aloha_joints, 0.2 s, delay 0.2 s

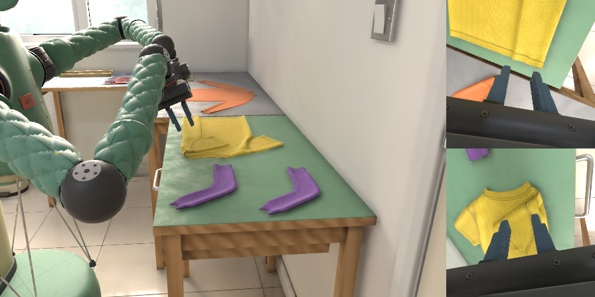R joints 73 43 -61 131 68 -107 166, 638 -128 881, 38 0 -93, -93 -1 -38, 32. L joints 118 62 -112 133 80 -76 -18, 635 259 881, 38 0 -93, -93 -1 -38, 31. Torso joints 454. Base. Camera 670 -1247 1220, 7 93 -35, 100 -8 0
[2.062, 1.084, -1.954, 2.323, 1.395, -1.323, -0.312, 0.28, 1.269, 0.755, -1.059, 2.286, 1.187, -1.874, 2.903, 0.29, 0.454, 0.000, 0.000, 0.000]

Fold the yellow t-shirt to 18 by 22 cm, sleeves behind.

[2.048, 1.005, -1.941, 2.145, 1.549, -1.345, -0.444, 0.34, 1.358, 0.686, -1.124, 2.067, 1.292, -1.843, 2.819, 0.33, 0.454, 0.000, 0.000, 0.000]
